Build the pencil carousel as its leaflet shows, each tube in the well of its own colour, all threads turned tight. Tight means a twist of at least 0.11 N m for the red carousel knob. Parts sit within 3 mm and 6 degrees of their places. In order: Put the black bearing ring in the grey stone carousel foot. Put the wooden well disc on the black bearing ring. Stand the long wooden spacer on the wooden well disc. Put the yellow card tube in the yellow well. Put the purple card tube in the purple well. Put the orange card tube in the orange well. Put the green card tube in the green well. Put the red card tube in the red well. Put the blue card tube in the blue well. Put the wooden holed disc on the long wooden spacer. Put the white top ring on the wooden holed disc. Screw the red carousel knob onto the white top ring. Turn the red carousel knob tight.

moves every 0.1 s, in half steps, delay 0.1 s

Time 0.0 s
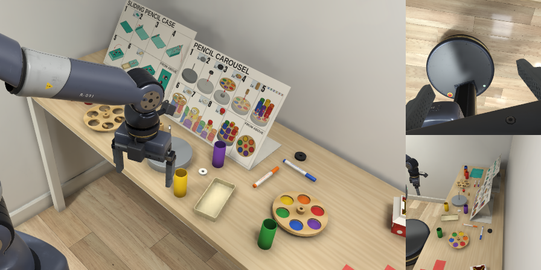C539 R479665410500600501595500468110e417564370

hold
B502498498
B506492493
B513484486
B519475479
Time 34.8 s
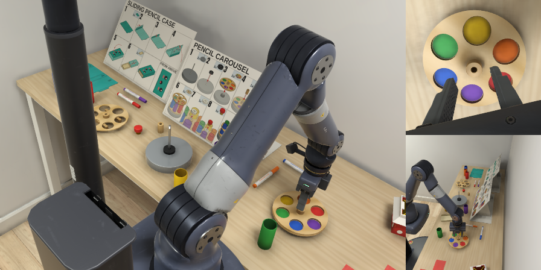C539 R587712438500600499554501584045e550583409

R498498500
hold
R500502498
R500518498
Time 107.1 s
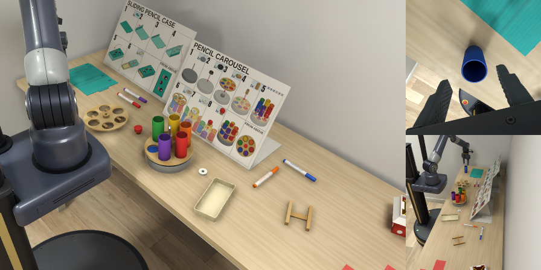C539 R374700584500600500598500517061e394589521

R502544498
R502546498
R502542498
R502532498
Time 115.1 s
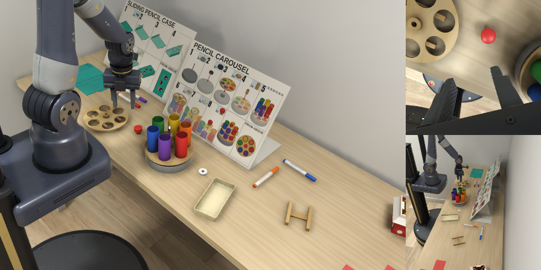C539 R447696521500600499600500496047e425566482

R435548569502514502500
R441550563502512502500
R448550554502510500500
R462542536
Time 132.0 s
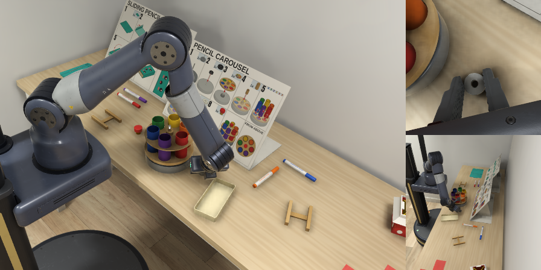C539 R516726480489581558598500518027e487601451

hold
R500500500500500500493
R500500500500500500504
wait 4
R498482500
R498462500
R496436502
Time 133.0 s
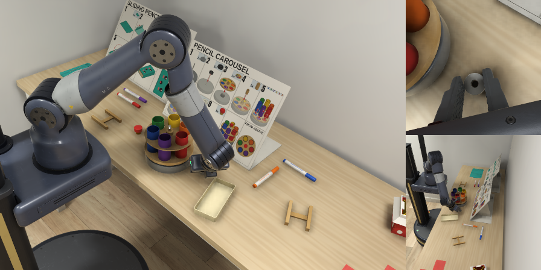C539 R516723480489581558598500518027e487600451

R494416502500498500500
R490404504
R486400507500498500500
R479402513500496502500
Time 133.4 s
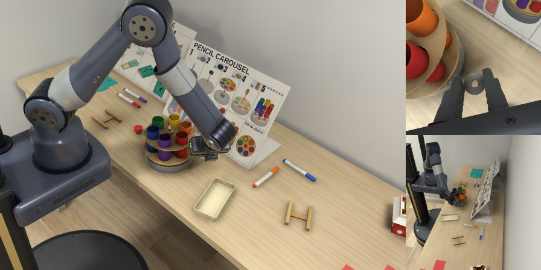C539 R515705481489581558598499519027e477588452

R471406519
R455420530502496500500
R440438539502494500500
R428464547500494500500
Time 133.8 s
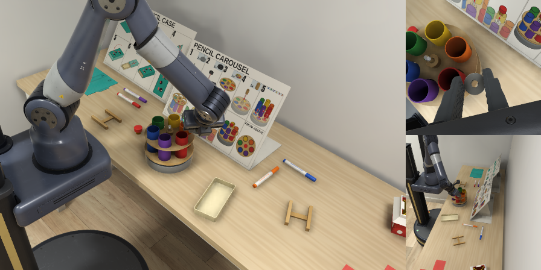C539 R507686486488581558598499522027e461576456

R420490552500494500500
R422510551502494500500
R434520543
R459524526500498502500
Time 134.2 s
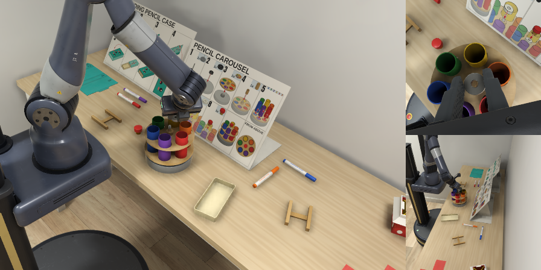C539 R491685497485581557597499526027e449570461

R481524511
R496516502
R498506500
hold
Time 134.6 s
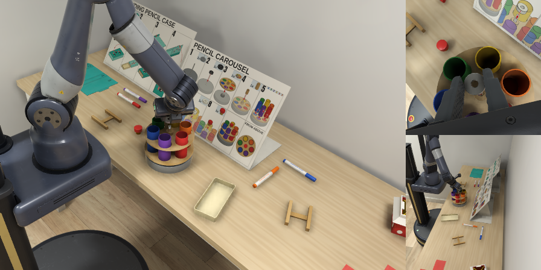C539 R487689499484581557596500526027e450570463

hold
hold
R502500496
R502502492
R502504490
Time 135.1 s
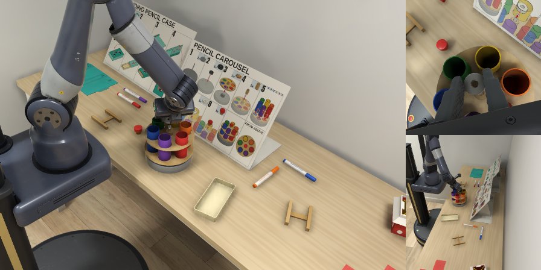C539 R487689499484581557596500526027e450570463

R502504490
R502504492
R502504494500498498500
R502508496
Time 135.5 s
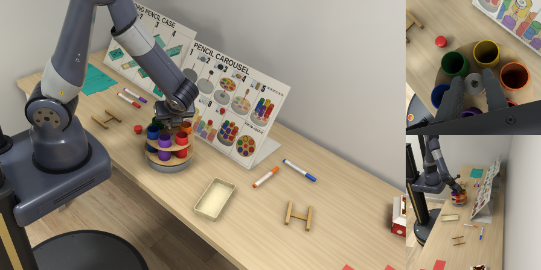C539 R488690497485581557596500527027e452571462

R500510498500500500500
R498510500
R498508500
hold
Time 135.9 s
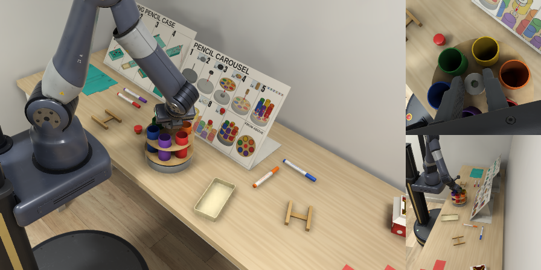C539 R488692497484581557596500527027e453572462

hold
hold
R500508500
R500518500
R500518500
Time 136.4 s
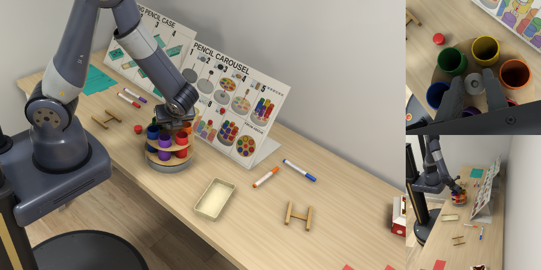C539 R488693497485581557596500527027e455572462

R500514500
hold
hold
hold
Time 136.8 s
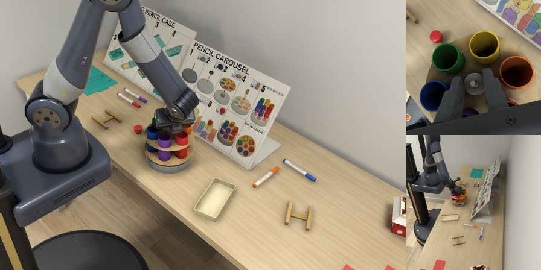C539 R488696497484581557596500527027e458574462

R498500500500500500510
R498500500500500500509
hold
hold
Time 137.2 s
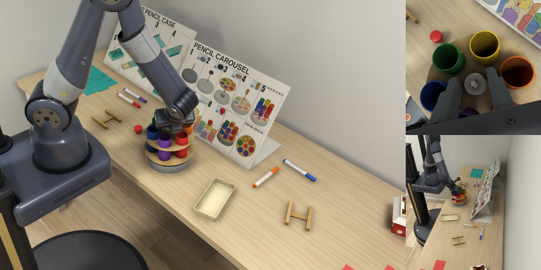C539 R488696497484581557596500527037e457574462

hold
hold
R500482500
R496464502498500500500
R481454517492498498500
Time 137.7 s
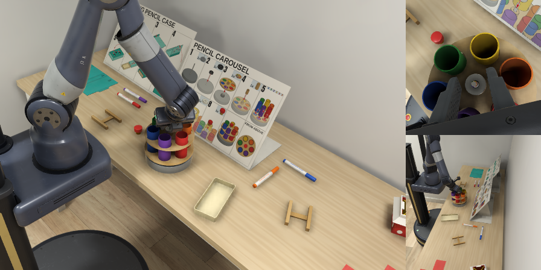C539 R488694497484581557596500527036e456573462

R464454534484496495500
R450468550474496493500
R439486559468496491500
R437500561466494488500
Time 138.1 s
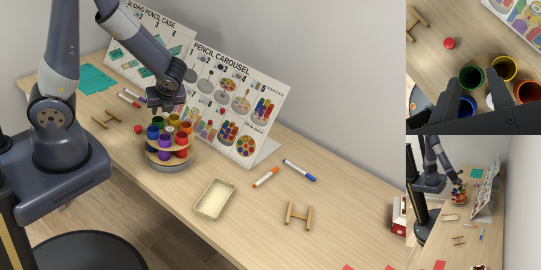C539 R479686505487589543596500529036e440567466

R439510557466494488516
R443526555466496488500
R448540552468496491500
R454560546472496491500
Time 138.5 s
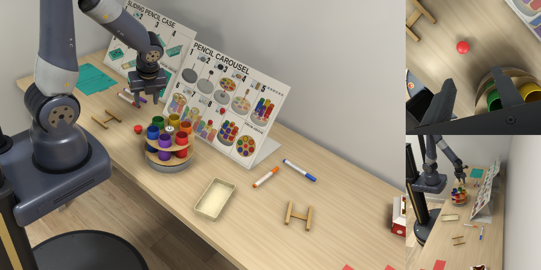C539 R466690518494598519594500533052e430565472

R462578536476498491500
R475586523482498493500
R485582513488498495500
R494564504
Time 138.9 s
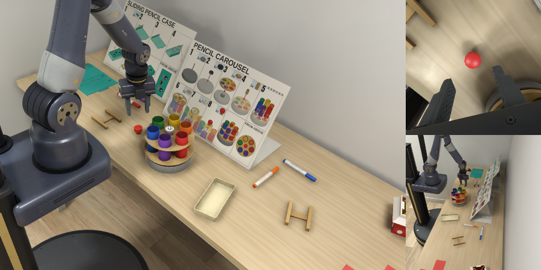C539 R459709526500600501593500536052e438574496

R498540500498500500500
R500518498
hold
R500498498500500500500
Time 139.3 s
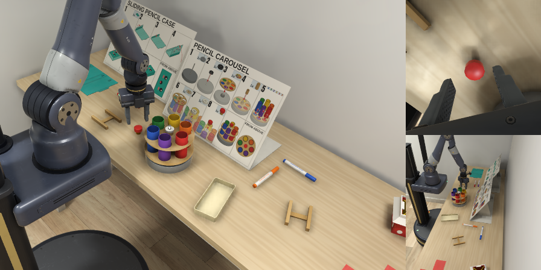C539 R458715526500600500593500536052e441577501

hold
R500502498
R500520498
R502538498500498500500
R502542498
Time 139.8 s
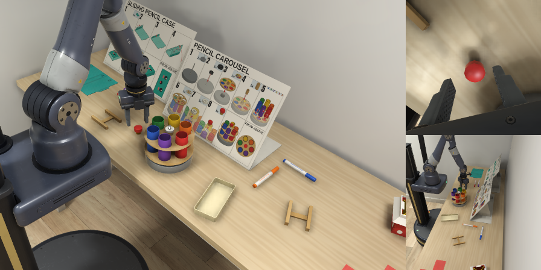C539 R458719526500600500593500537052e444580504

R502536498
R500520500
R500506500
R500500498
